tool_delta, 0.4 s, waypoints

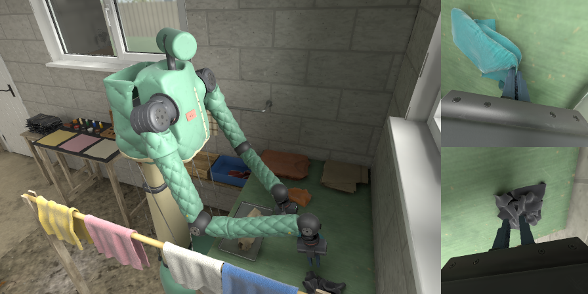R 338 1038 704, 20 97 -15, 90 -24 -36, 19. L 319 1137 1015, 34 93 -15, -85 37 37, 2. Base. Camera 1974, -3 53 85, 100 6 0

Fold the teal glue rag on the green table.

R500500500 L500500500500500500538 B500500500
